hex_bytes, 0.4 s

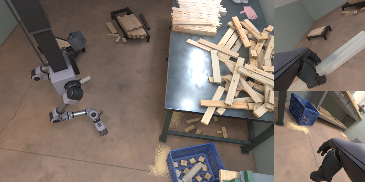R -345 1757 760, 0 100 0, 61 0 -79, 61, tips 15 9 125, 24 85 125, 5 85 125, -14 85 122, -36 85 110. L -720 1754 1302, 0 100 0, 53 0 -85, 34, tips 15 -22 124, 23 -71 125, 5 -71 125, -13 -72 122, -32 -66 109. Base. Camera 2119, -1 82 57, 100 2 0

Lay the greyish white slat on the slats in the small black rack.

8008008008008008005BE800800800800800800800800800800800800800800800800800800800800800CD48008008008008008008008008008008008008008008006EEA367C3
